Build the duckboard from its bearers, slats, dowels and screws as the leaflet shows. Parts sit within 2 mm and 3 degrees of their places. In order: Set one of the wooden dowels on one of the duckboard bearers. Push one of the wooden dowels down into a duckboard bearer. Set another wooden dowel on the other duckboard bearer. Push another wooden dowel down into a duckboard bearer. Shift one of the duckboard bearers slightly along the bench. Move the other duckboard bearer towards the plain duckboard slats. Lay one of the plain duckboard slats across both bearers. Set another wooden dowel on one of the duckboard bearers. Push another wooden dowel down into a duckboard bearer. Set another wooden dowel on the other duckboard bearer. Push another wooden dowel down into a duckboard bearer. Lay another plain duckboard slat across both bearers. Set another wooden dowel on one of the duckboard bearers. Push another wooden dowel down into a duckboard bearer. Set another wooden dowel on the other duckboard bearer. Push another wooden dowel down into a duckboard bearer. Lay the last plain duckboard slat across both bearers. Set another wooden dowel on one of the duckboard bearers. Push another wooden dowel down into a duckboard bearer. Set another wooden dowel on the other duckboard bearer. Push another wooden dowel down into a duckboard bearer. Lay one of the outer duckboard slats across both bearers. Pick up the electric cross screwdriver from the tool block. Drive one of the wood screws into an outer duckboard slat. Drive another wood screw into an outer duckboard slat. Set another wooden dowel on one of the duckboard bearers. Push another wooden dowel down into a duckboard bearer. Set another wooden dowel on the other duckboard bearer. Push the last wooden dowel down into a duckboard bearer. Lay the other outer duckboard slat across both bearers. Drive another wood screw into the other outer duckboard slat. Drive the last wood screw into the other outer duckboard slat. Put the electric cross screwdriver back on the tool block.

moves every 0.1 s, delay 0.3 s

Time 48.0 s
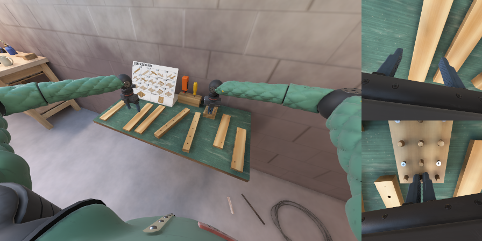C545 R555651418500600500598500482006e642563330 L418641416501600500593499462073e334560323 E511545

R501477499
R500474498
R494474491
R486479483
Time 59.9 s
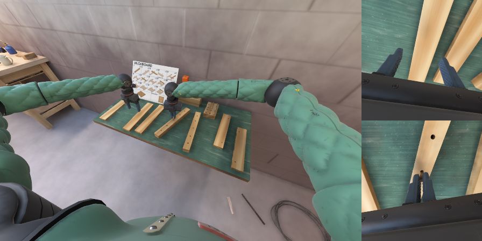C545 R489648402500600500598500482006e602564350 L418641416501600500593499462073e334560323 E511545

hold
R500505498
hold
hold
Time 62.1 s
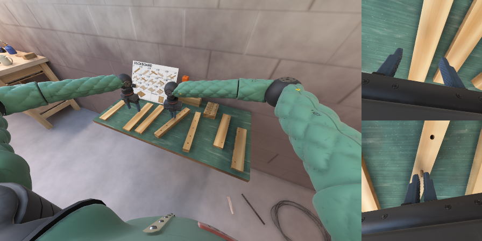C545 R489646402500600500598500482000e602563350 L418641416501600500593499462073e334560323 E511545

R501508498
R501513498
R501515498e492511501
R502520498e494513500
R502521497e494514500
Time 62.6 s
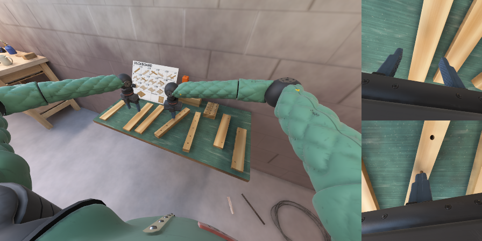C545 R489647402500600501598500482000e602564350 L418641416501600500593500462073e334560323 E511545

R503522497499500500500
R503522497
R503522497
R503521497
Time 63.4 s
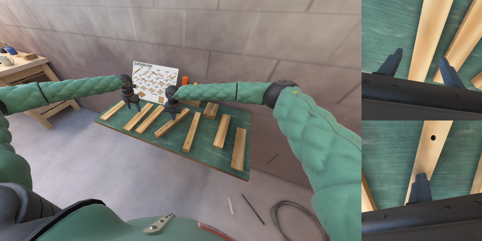C545 R489651403499600501598501482000e601566352 L418641417501600500593500462073e335561325 E511545

R500494499
R501491498500500500540
R506482493500500500540
R514475489500501500540
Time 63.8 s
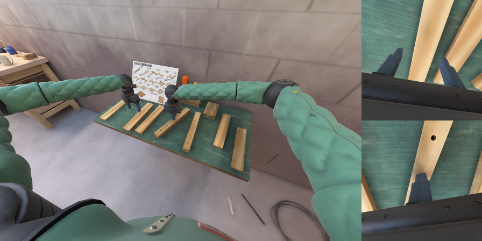C545 R489650402500600500598500482000e601565350 L418642416501600500593499462073e335560324 E511545

R528476483501503500540
R541482477500505500540
R549485473500505500540
R548486473500505500540
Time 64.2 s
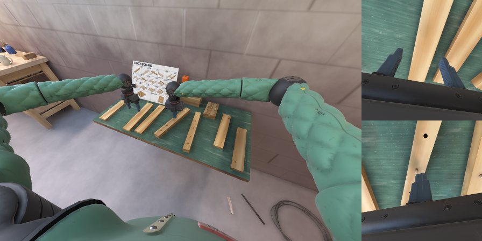C545 R495642398500600500598500480000e609560348 L418641416501600500593499462073e335560323 E511545

R546486474499505500525
R539488476499504500500e534495481
R527496483499503500500e522499487
R514503491e508503495 L500499499
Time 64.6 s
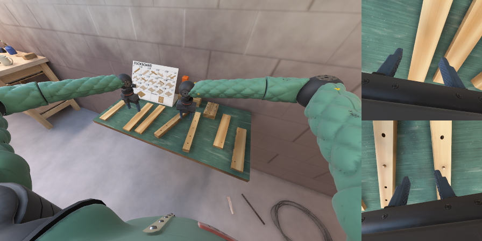C545 R516636387500600500596500472055e629557339 L418641416500600500593500462073e334560323 E511545

R506506496
R502501499
hold
hold
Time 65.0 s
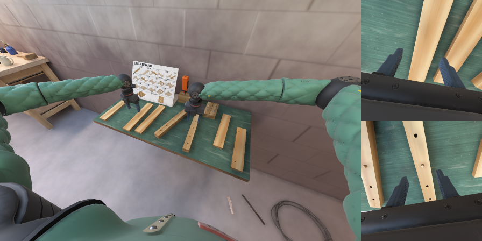C545 R521637383500600500595500470055e636555335 L418641416501600500593499462073e334560323 E511545

hold
hold
R501507499
R500516499501501500500
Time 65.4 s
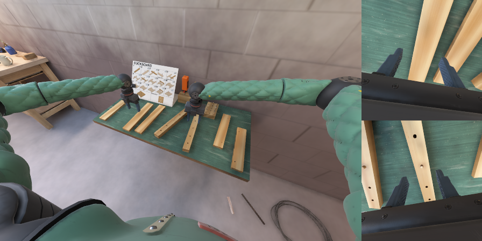C545 R521637383500600500595500470055e636555335 L418641416500600500593500462073e334560323 E511545

R500528498
R500536498
R501534498
R501527499
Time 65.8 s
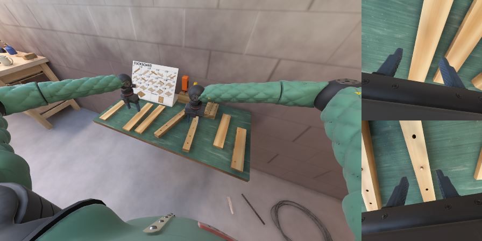C545 R521643383500600500595500469055e635559335 L418641416501600500593499462073e334560323 E511545

R501517500
R500511499
R500505498
hold
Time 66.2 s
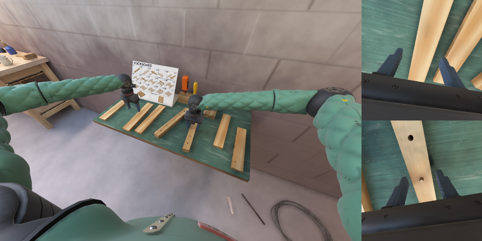C545 R521656383500600500595500469055e634566335 L418641416500600500593499462073e334560323 E511545

R501499499
R501498499500501500460
R501498499500501500460
R501498499500500500460
R501499499500500500460
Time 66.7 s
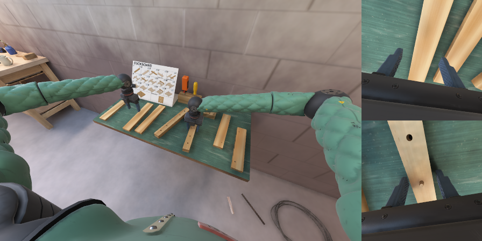C545 R521657383500600501595500469055e634567335 L418641416501600500593499462073e334560323 E511545

R500499499500500500490
R500499499500500500490
R500499499500500500490
hold
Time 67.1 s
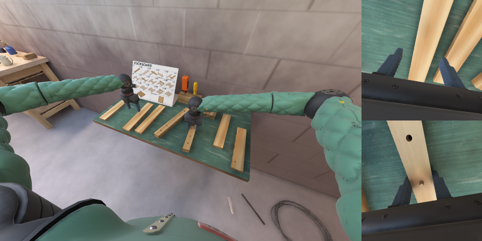C545 R521657383500600500595500469039e634567335 L418641416501600500593499462073e334560323 E511545

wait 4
R501499499
hold
hold
hold
R501491499
R501482499
R500471499e498485503
R500465498
R500465496500502500500
R500472493500505500500
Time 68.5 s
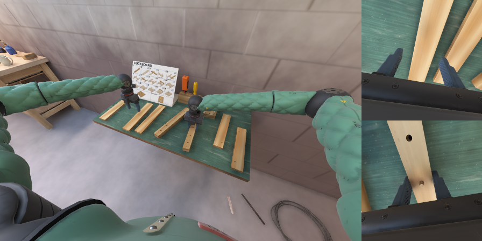C545 R521651383500600500595500469039e634563335 L418641416500600500593499462073e334560323 E511545

R500493492500505500500
R500514494500505500500
R500526496
R501527498
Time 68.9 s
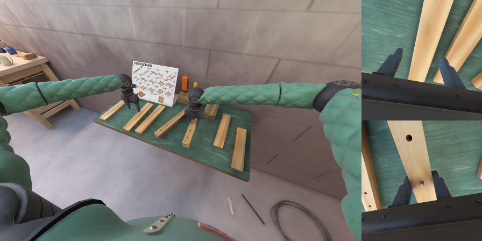C545 R521641382500600501593500464039e636558335 L418641416501600500593499462073e334560323 E511545

R501520498
R501512499
R500505499
R500501498
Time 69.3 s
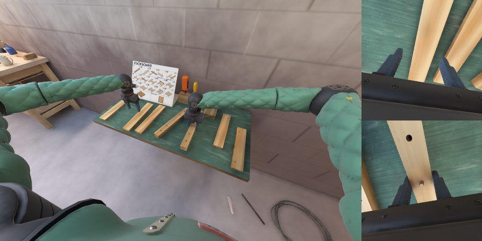C545 R521653380500600500592500461039e635565335 L418641416500600500593499462073e334560323 E511545

hold
hold
R501501499
R501504499500501501500
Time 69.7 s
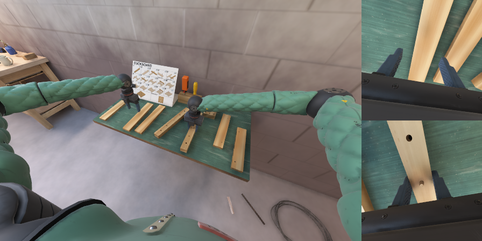C545 R521655380500600500592500461039e634566335 L418641416501600500593499462073e334560323 E511545

R500506499
R501504499
R501501499
hold
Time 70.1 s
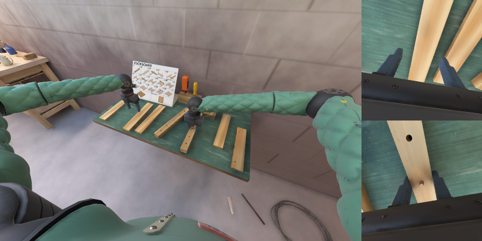C545 R521656380499600500592501461039e635567335 L418641416501600500593499462073e334560323 E511545

R500499499
hold
R500500499500500500515
hold
hold
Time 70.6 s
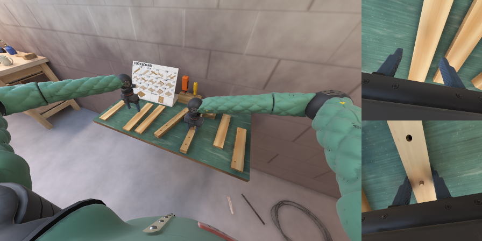C545 R521657381500600500592500461039e634568335 L418641416501600500593499462073e334560323 E511545

R501499499
hold
hold
hold
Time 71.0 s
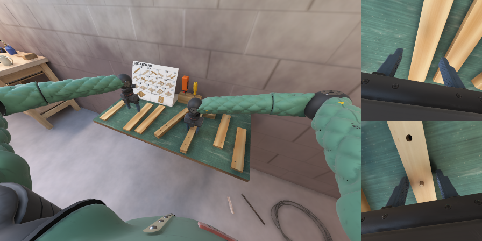C545 R521658381500600500592500461054e634568335 L418641416501600500593499462073e334560323 E511545

R501495499
R501491499
R501485499
R499480500
R491473505500502501500e489488508
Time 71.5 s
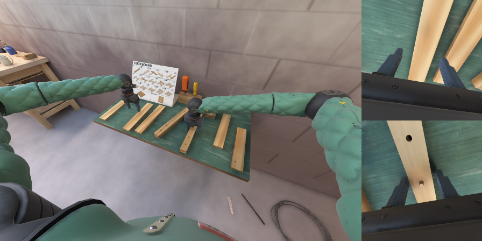C545 R521656381500600500592500461054e635567335 L418641416501600500593499462073e334560323 E511545

R481470511500505501500
R469473519500508500500
R460479525500510499500
R455482528500511500500
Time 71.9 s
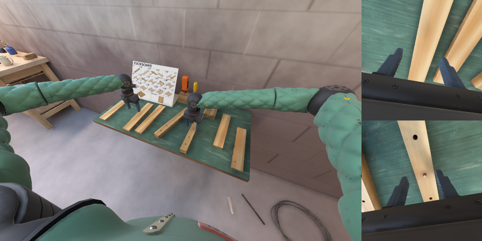C545 R515645384499600500590501456054e632562337 L418641416500600500593500462073e334560323 E511545

R456483528500511500500
R461483526500510500500
R466485522500508500500
R477494514501506500500
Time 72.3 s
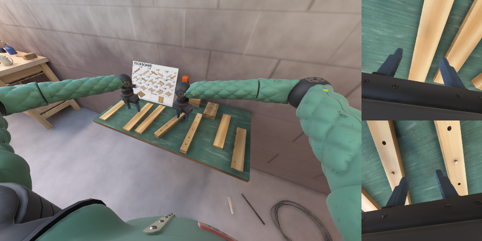C545 R499639395500600499583500444054e615560346 L418642416501600500593499462073e334560323 E511545

R488502506501503500500
R497503502
hold
R501499499
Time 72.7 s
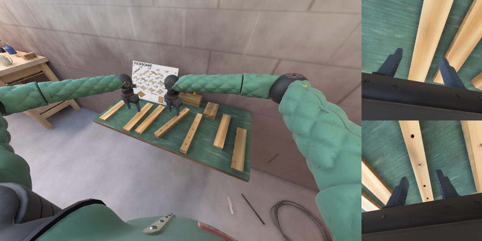C545 R489637402500600499577499437054e603560350 L418641416501600500593499462073e335560323 E511545

hold
R500500498
R500506498
R501515499500501501500
R502528499
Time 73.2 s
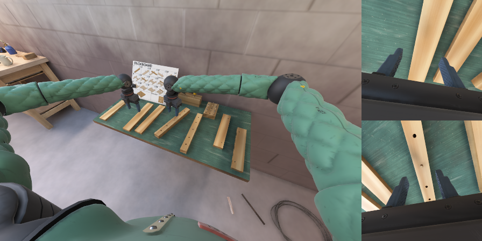C545 R489637402500600500578500437054e603560350 L418641416501600500593499462073e334560323 E511545

R502536499
R501533499
R500527499
R500517499501500500500
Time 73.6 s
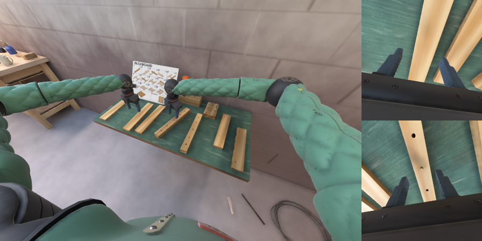C545 R489648402499600499577500436054e602566350 L418641416500600500593500462073e334560323 E511545

R501512498
R501504499
hold
hold
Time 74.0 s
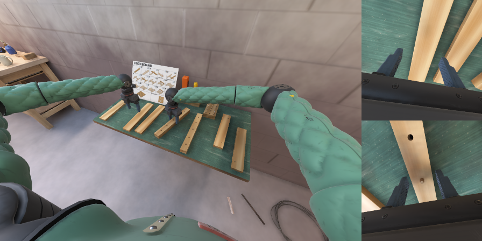C545 R489657402500600500577500436054e601571350 L418641416501600500593499462073e334560323 E511545

R501498499500500500460
R501498499500500500460
R501498499500500500460
R501498499500500500460
R501498499500500500490
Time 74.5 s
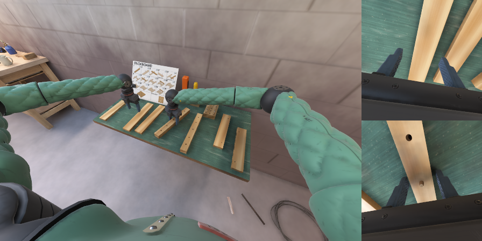C545 R489658402500600500577500436040e601572350 L418641416501600500593499462073e334560323 E511545

R501498499500500500490
R501498499500500500490
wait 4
R500490499
R500481499501500500500
R501470499e497485503
R500466498500499500500
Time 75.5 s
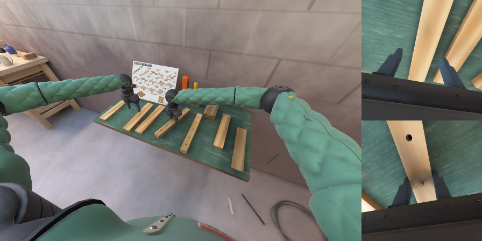C545 R489656402500600500577500436039e601571350 L418641416501600500593499462073e334560323 E511545

R491467499500496500500
R480478499500492500500
R466492500500487500500
R459506501500483500500
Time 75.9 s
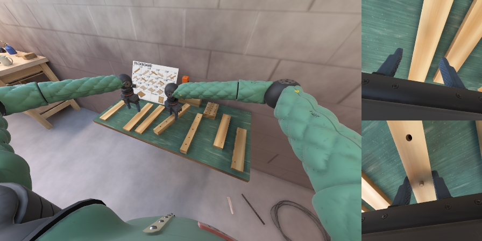C545 R486644402500600500580501440039e601564351 L418641416500600500593500462073e334560323 E511545

R463518501500485500500
R472524500501488500500
R487522499
R496516499
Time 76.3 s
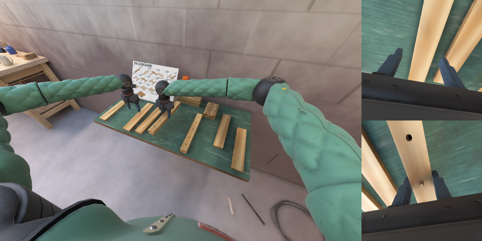C545 R471648403500600500591500458039e587565354 L418642416501600500593499462073e335560323 E511545

R501508499500500501500
hold
hold
hold
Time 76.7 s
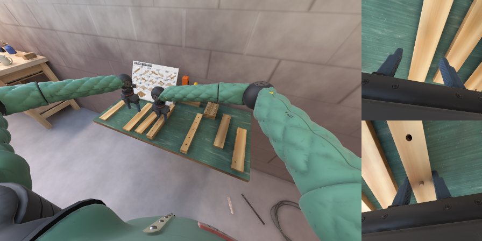C545 R469655403500600500592500461039e583570354 L418641415500600500593500462073e335560323 E511545

R500502499500500499500
R500506499499500499500
R501506498
R501504499
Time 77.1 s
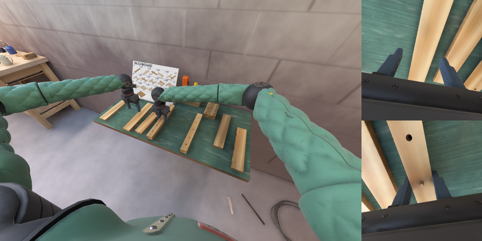C545 R468656403500600500592500461039e582570354 L418641416501600500593499462073e335560323 E511545

hold
hold
hold
R501500499500500500515 L505495503500501501500
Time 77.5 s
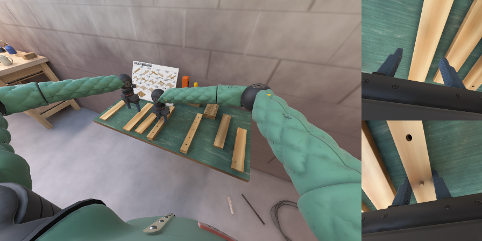C545 R468658403500600499592499461039e582572354 L418641416500600500593500462073e335560323 E511545

L510492506
L512494507
R501499499 L511500505
R500495499 L506501502
